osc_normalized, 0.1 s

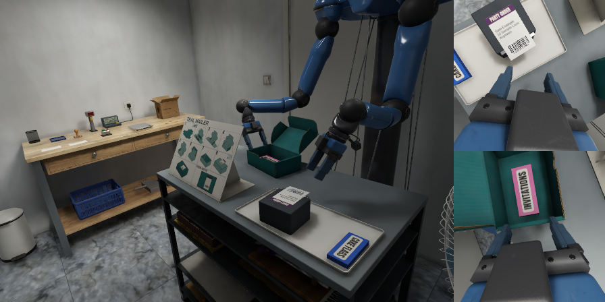R 508 -225 84, -3 54 -84, 100 5 0, 82. L 577 262 131, 46 -20 -87, -39 -92 1, 68. Base. Camera 1144 865 500, -37 -87 -33, -90 42 -9

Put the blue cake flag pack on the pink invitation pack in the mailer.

[0.000, 0.000, 0.000, 0.000, 0.000, 0.000, -0.74, 0.038, 0.174, 0.003, 0.003, 0.003, 0.147, -0.51, 0.000, 0.000, 0.000]
